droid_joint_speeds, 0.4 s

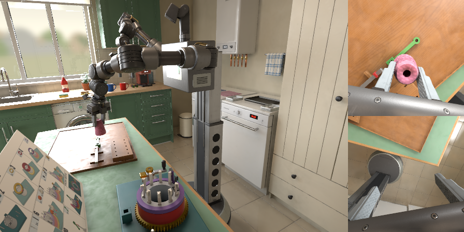R joints -37 146 61 137 -60 31 160, 372 -227 347, 0 0 -100, 50 -87 0, 110. L joints 93 7 -106 77 -60 5 -77, 599 12 131, 12 -23 -96, -86 -51 2, 41. Torso joints 843. Base. Camera 653 1111 482, -40 -87 -31, -90 43 -4

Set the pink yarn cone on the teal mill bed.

[0.00, 0.00, 0.00, 0.00, 0.00, 0.00, 0.00, 0.00, 0.07, 0.60, 0.06, 0.50, -0.16, -0.15, 0.36, 0.71, 0.000, 0.000, 0.000, 0.000]
